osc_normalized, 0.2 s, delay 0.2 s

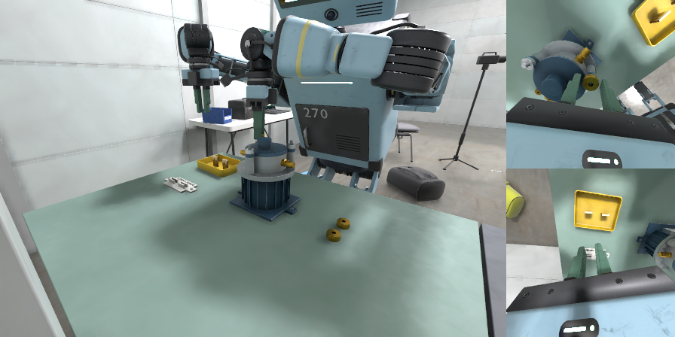R 429 -297 221, -1 0 -100, -30 95 0, 18. L 440 -51 177, 1 0 -100, -86 -50 -1, 37. Base. Camera 915 335 311, -71 -61 -36, -65 76 -1

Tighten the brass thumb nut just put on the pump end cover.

[0.000, 0.000, 0.000, 0.000, 0.000, 0.000, 0.68, 0.001, 0.000, 0.002, 0.000, 0.008, 0.623, 0.33, 0.000, 0.000, 0.000]
